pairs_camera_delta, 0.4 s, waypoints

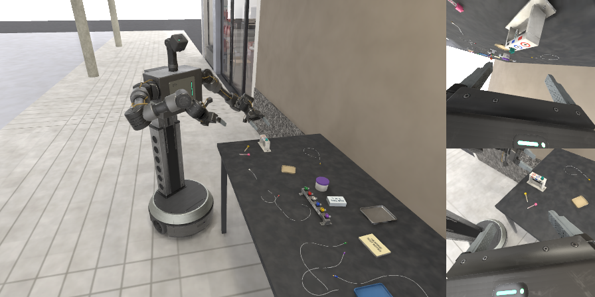R -44 -142 1478, 47 26 85, 85 14 -51, 110. L 267 -152 1805, 53 75 -39, 79 -27 55, 110. Base. Camera 891, 0 -87 -49

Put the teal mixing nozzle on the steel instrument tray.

R: position x=+0 y=+0 z=+0 rotation rx=+0.0 ry=+0.0 rz=+0.0 | L: position x=+6 y=+51 z=-41 rotation rx=+3.2 ry=-0.5 rz=-0.6
